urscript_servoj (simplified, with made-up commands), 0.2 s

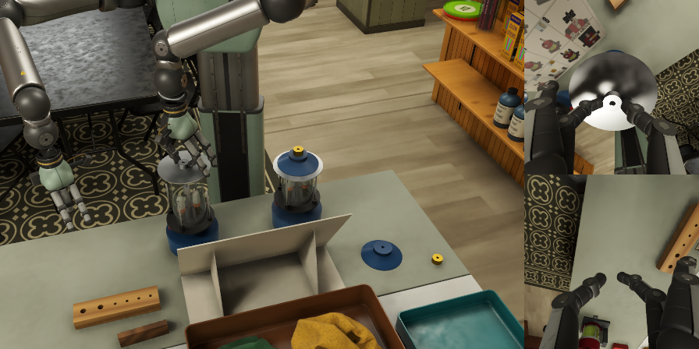R joints 96 51 -120 93 -65 3 90, 532 -353 203, 0 0 -100, 75 66 0, 15, tips 0 -17 145, 23 96 135, 0 16 147, -23 103 129. L joints 108 1 -112 102 -67 12 -102, 444 -44 301, 2 3 -100, -38 -93 -4, 22, tips 0 22 145, 23 -82 144, 0 -18 146, -23 -77 145. Torso joints 903. Base. Camera 1528 268 1146, -77 -8 -63, -8 100 -2
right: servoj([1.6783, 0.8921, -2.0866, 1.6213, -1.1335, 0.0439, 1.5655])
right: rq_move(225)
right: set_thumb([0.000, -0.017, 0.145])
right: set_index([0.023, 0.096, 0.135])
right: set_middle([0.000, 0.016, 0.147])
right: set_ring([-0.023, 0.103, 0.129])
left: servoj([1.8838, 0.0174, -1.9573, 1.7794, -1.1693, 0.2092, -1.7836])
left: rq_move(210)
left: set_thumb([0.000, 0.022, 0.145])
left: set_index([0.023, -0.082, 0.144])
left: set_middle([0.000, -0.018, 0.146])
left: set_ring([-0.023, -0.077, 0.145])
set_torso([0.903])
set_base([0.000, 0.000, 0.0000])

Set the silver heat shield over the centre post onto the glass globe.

right: set_index([0.023, 0.100, 0.132])
right: set_ring([-0.023, 0.102, 0.129])
left: servoj([1.8765, 0.0136, -1.9634, 1.7717, -1.1656, 0.2031, -1.7875])
left: rq_move(239)
left: set_thumb([0.000, 0.014, 0.142])
left: set_index([0.023, -0.081, 0.144])
left: set_middle([0.000, -0.007, 0.143])
left: set_ring([-0.023, -0.078, 0.145])
set_base([0.000, 0.000, 0.0001])
